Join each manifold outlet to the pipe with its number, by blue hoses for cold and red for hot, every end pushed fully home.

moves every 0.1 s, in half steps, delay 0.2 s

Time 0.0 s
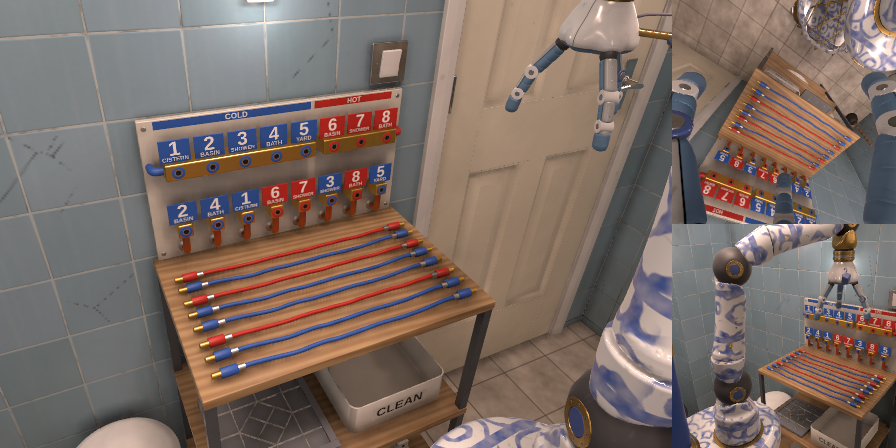C533 R585564418500600500415500448142t500418647i571541647m429541647e579526341

hold
R477514499501490502500t500506500i495497500m505497500
R442534496504476502500t500512500i490494500m510494500
R415550495506464505500i490494500m510494500
R402560494507456507500t500509499i491495499m509495499
R396564493507454507500t500506500i491495500m509495500
R392564494507452507500t500506500i490495500m510495500
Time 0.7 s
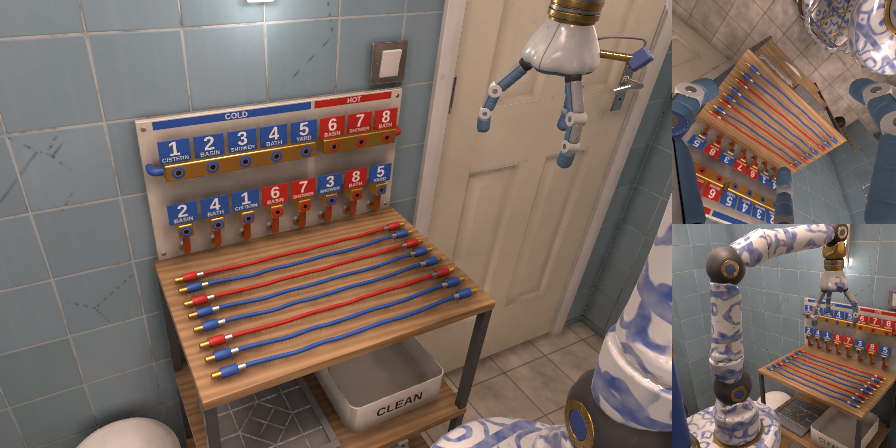C533 R569574417497600503430500429122t500430647i560534647m440534647e578525336

R393564496507452510500t500506500i490494500m510494500
R392566498505452511500t500507500i490494500m510494500
R392566498503452512500t500507500i490494500m510494500
R392566498502452511500t500508500i490494500m510494500
R392566498502452511500t500508500i490494500m510494500
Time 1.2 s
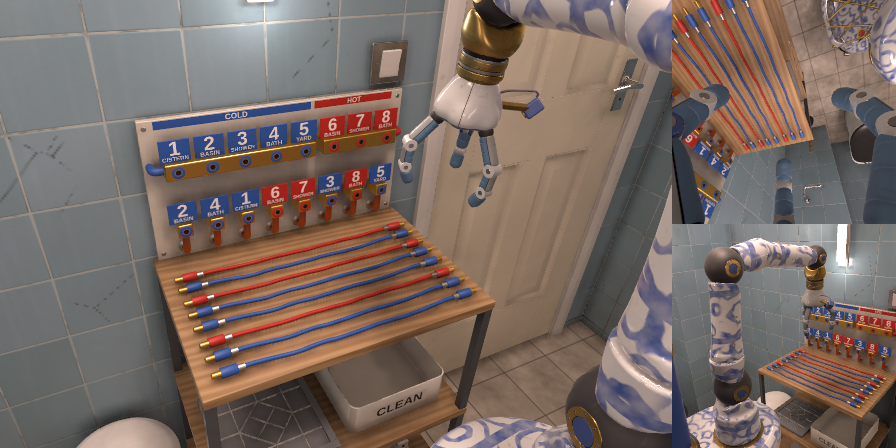C533 R537594416486599504472500404091t500441647i544525647m456525647e576526338

R391566500503452512500t500509500i490494500m510494500
R392566501502452513500t500509500i489494500m511494500
R392566501499452513500t500509500i489494500m511494500
R391566504499452513500t500512500i494497500m506497500
R391566504498452511500t500512500i495497500m505497500
